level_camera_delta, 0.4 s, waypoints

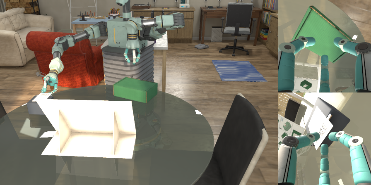R -597 683 1531, -8 41 -91, 4 91 41, 22, tips 0 -20 146, 16 9 146, -16 9 146. L -47 542 1701, 0 100 0, 78 0 62, 44, tips 0 30 147, 26 -15 147, -26 -15 146. Base. Camera 762, -1 41 91, 100 2 0

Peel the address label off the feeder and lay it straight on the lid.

R498503487500500500482t500506499i494497498m506497498 L500500500500500500501i500500500m500500500 B500500500
